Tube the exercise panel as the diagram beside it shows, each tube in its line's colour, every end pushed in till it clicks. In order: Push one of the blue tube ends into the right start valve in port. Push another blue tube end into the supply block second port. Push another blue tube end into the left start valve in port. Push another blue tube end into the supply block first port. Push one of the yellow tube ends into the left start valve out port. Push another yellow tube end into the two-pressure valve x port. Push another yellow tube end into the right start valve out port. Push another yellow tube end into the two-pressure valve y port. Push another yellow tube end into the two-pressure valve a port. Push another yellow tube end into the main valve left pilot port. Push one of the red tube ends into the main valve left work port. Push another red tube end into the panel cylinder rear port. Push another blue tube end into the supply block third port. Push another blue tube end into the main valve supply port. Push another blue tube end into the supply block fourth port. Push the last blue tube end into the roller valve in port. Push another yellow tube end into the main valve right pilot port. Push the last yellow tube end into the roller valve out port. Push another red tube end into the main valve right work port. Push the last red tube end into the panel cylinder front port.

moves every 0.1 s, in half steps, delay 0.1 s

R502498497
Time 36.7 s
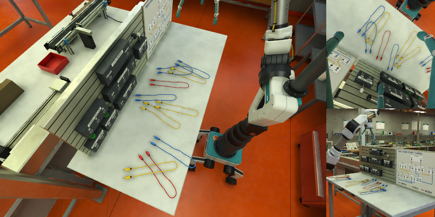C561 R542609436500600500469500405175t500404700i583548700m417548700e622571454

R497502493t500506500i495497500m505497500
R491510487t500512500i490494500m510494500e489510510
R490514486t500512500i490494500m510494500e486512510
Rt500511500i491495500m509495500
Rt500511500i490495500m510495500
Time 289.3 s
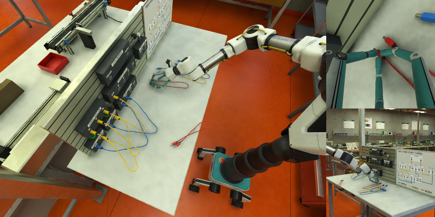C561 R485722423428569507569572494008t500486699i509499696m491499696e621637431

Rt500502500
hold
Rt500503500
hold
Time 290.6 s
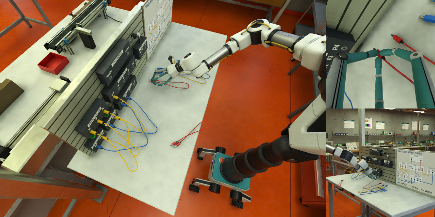C561 R488710418428569508569572493008t500487700i509499696m491499696e624630435

R481396369500518500500
R461408359498520499500
R452416356500522500500
R447418355501522498500
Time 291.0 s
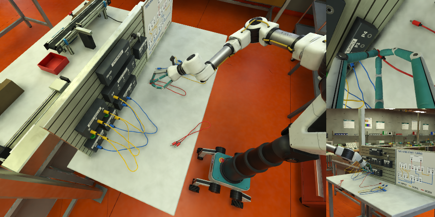C561 R487692399429569514568572486008t500487700i509499696m491499696e616628432

R443418359501522498500
R424418378500520500500
R404422401500518500500
R396438443
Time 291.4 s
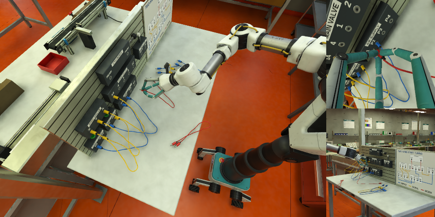C561 R476679376432570523566572478008t500487700i509499696m491499696e594628419

R401460480500508500500
R425482507e459480460
R446490513e478482479
R472496511502500501500e491488492
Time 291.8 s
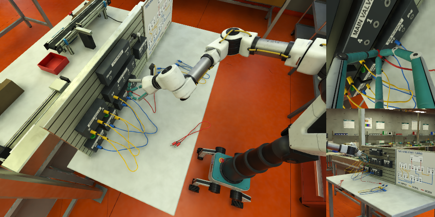C561 R459671370434570527565572474008t500487700i509499696m491499696e580624406

Re496498495
hold
hold
hold
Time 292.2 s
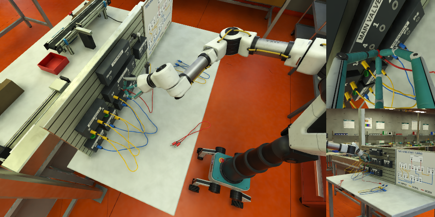C561 R455670372433570527565572474008t500487700i509499696m491499696e579622405

R497500498
R491500499500502500500
R486500500
R485498502
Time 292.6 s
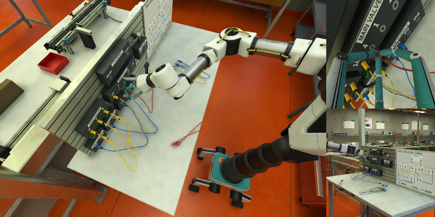C561 R454671373434570527564572474008t500487700i509499696m491499696e578623404

R485496502
R486494503
R486494503
R486494503
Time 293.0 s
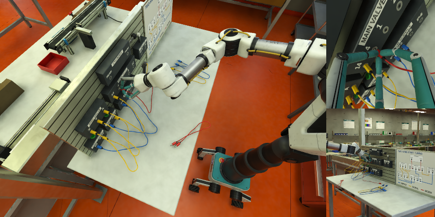C561 R452671373434570527564572474007t500488700i509500696m491500696e577622403

R489496502
hold
Rt500496500
Rt500494500
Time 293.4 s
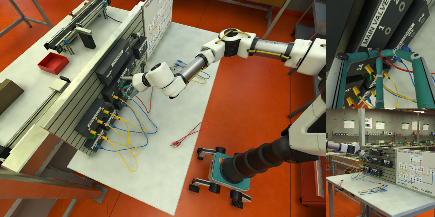C561 R451670374434570527565572474007t500489700i509501696m492501696e576622402

hold
Rt500501500
R497498501501502503500t500502500i490497496m510497496
R501500498503502507500t500501500i500500501m500500501
R506504499509500520500t500498500i501500500m499500500
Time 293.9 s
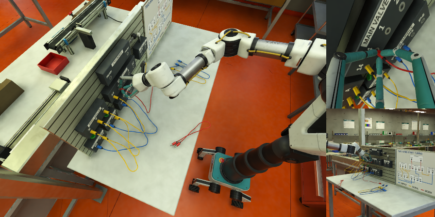C561 R451670374434570528564572473009t500485700i509501696m491502696e576622402

R508512498516500538500i501501500m499501500
R511518498521498556500t500498500
R512522496525498568500m500501500
R513524494527496569500
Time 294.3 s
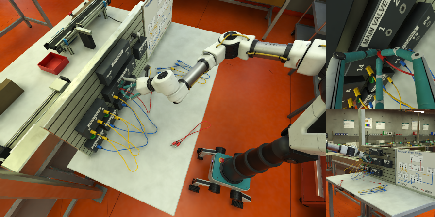C561 R450671374423555533550584479013t500483700i510502696m489502696e580628404

R512524493524496563500
R510518492519496548500
R505510492511498528500m502504500
R503504495m503504500
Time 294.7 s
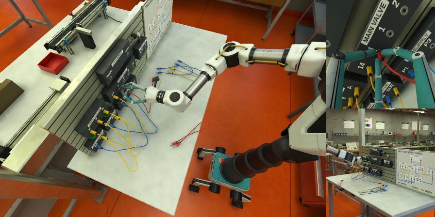C561 R451672374409519537518598493015t500483700i511502697m488500696e586641403

Rm503504500
Rm503502500
Ri498500499m503500499
Rt500503500i503506503m496505503
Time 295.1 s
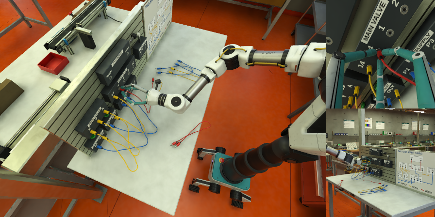C561 R451673374408514537513599495015t500483700i512503697m489505697e586643402

R502496497t500505500
R502494497502500501500t500505500m496503502
Rt500501500i500501500m500499500
Rt500506498i490494497m509494497
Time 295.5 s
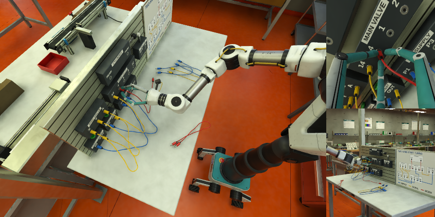C561 R451672374408513537513599495018t500488700i515508700m485509699e586643402

R498496499t500503500i498499500m502499500
R496496500i497498501m503498501
R490496501t500505498i494496498m506496498
R486496503t500514494i481489492m519489492
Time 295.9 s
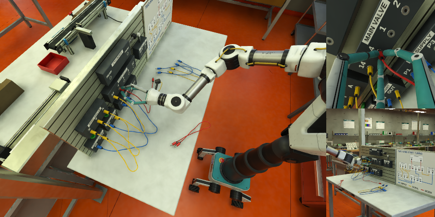C561 R451672374408513537512599495011t500490700i511506700m489506700e586643402

R482494505t500519491i475486487m524486487
R479494508t500517493i478487489m522487489
R475496510i477486489m523486489
R475498510t500518493i473483486m526483487
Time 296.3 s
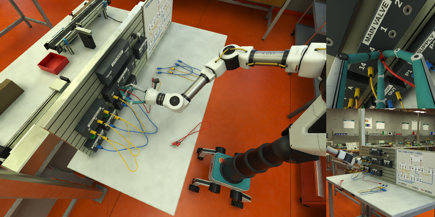C561 R449672374408513537512599495006t500493697i509506698m491506698e585643401

R477498509t500519492i472482485m528482486
R485498505t500521491
R494498501i471483485
R506500499
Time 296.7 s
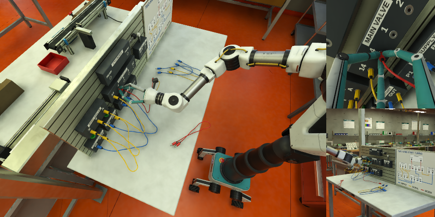C561 R448672375408513536512599495006t500493697i509506698m491506698e585643401

R509500496e504496509
R513500494
hold
hold
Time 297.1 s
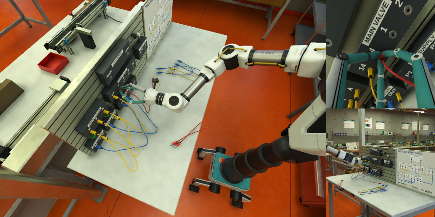C561 R449672375408513537512599495006t500493697i509506698m491506698e585642402

Ri472483486m529484485
hold
hold
R504496498
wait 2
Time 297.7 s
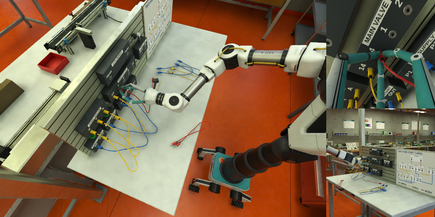C561 R449672375408513537512599495006t500493697i509506698m491506698e585642402

hold
R502496497
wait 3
Rt500515494i480487490m521488490
Rt500504499i494496498m506496498
Rt500499500i501500500m499500500
Rt500499500i501501500m499501500
Rt500498500i501501500m499501500
Rt500498500i501501500m499501500
Rt500493500i505502500m494503500
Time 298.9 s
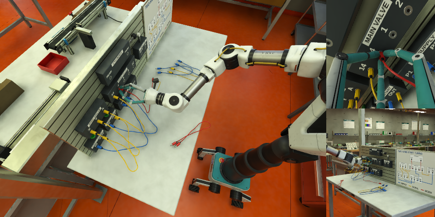C561 R449671375408513537512599495011t500491698i511508699m489508699e585642402

Rt500488501i509504500m491504500
Rt500489501
Rm496502501
R505498496t500497501i502501501m498501501
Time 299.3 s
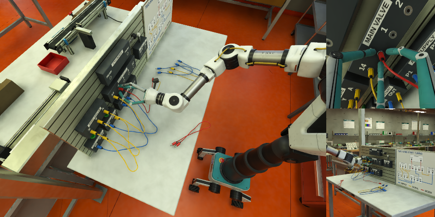C561 R449671375408513537512599495031t500479698i519511699m481511699e585642402

R516494494
R532486487i501500500
R547474482
R560464476499500494500
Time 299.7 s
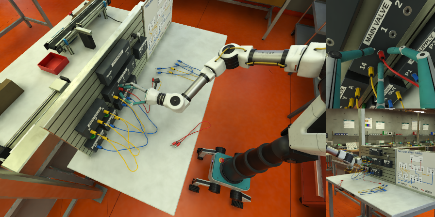C561 R451671374408513537512599495036t500476699i521512700m479512700e586642403

R568456472493500481500
R570452471486502465500
R562454473483502456500e500450533
R553460477482500453500
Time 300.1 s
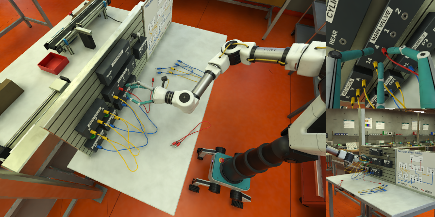C561 R461665370409523536521597491036t500476699i521512699m479512700e589640408

R541470481484500454500
R534476484487500461500
R526482486490500470500
R519486488492500479500
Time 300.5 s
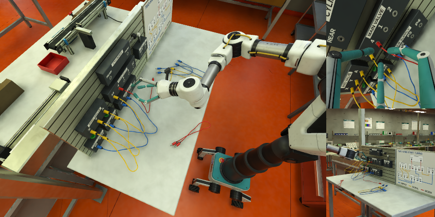C561 R469662367419548532545588482036t500476699i521512699m479512700e587631412

hold
hold
hold
hold
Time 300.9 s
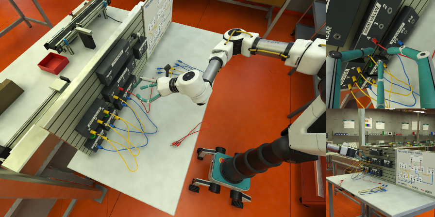C561 R472661366423557530553582479036t500476699i521512699m479512700e586628412

hold
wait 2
R504498500 B500502500
R504498505 B500504500
R506498509 B501506500
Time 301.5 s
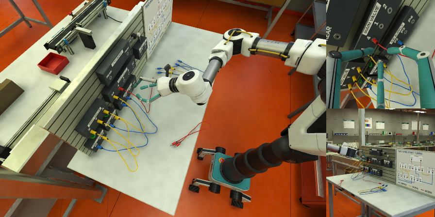C561 R472661366423557530553582479036t500476699i521512699m479512700e586628412

R506496509 B501507500
R509498515 B501509500
R510498521 B500511500
R513498525 B500512500
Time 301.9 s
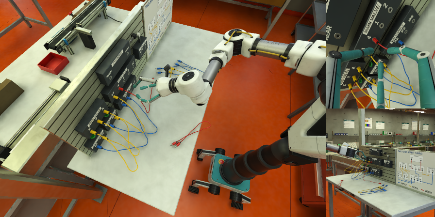C561 R472661365423557530553582479036t500476699i521512699m479512700e587628410

R512498526 B501513500
R514498530 B501514500
R515498533 B501515500
R516498534 B501516500
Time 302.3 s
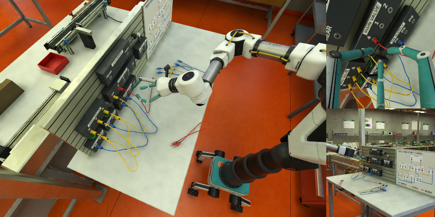C561 R472661365424557530553582479036t500476699i521512699m479512700e588628409

R518496535 B501517500
R515498536 B501517500
R515498536 B501517500
R517498537 B501517500
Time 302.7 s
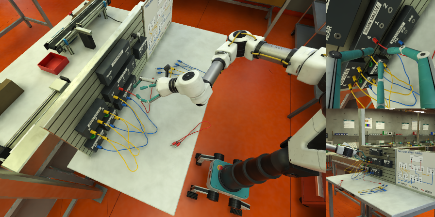C561 R472661365423557530553582479036t500476699i521512699m479512700e591627407

R517498537 B500517500
R518496535 B501516500
R516496531 B501516500
R513498532 B501515501
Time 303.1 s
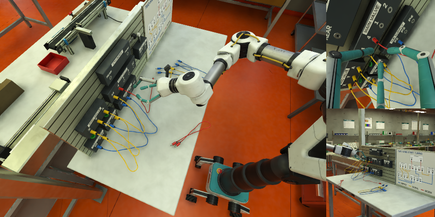C561 R472661365423557530553582479036t500476699i521512699m479512700e593627405

R512498529 B500514501
R513496527 B501512500
R513496525 B501511500
R510498521 B501509500
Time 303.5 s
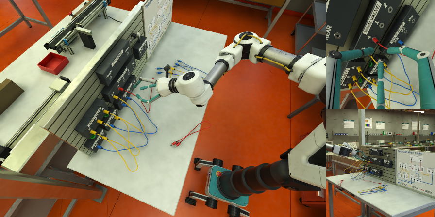C561 R472661365423557530553582479036t500476699i521512699m479512700e595626402

R508498517 B500508500
R507496512 B500506500
R506496509 B500504500
B500502500
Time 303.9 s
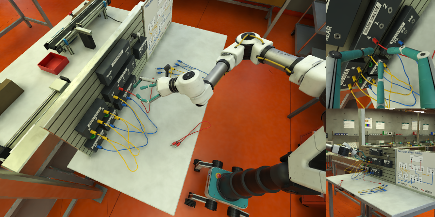C561 R472661365423557530553582479036t500476699i521512699m479512700e597625401

hold
hold
hold
R509512508500510500500
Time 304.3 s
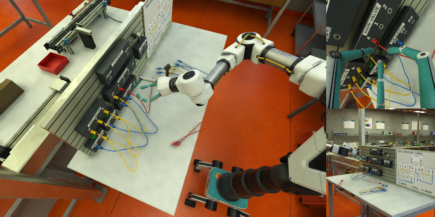C561 R472661366423557530553582479036t500476699i521512699m479512700e598625401

R518526521498522499500
R527548539497536498500
R531558553495546497500
R532568565493554496500
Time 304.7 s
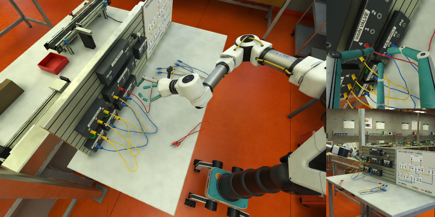C561 R475666371429558539550582471036t500476699i521512699m479512700e597628400

R530570571493558496500
R528572575494560494500
R527572577494560494500
R526570578494562494500
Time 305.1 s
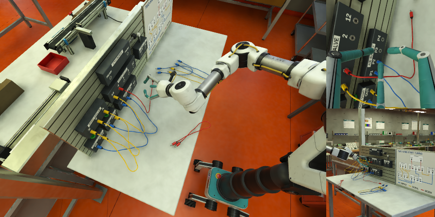C561 R481679385447562558539579452036t500476699i521512699m479512700e595634396

R526570578493562496500
R525572580493562496500
R524574582493560496500
R509578586494560494500
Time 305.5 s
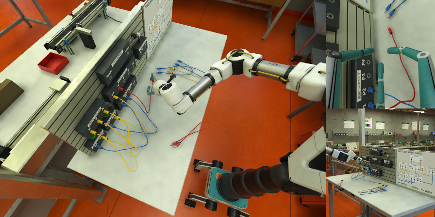C561 R487692400472566570521575438036t500476699i521512699m479512700e590639390

R491584589494556494500
R472580582496548495500
R460568570497536498500
R463550550498524499500
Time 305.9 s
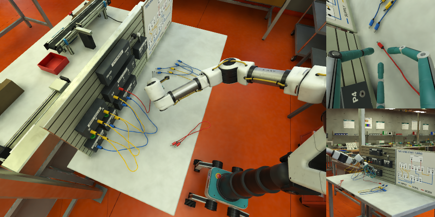C561 R487706415497569573503573431036t500476699i521512699m479512700e580643380

R470534536499514502500
R483516520499508502500
hold
hold
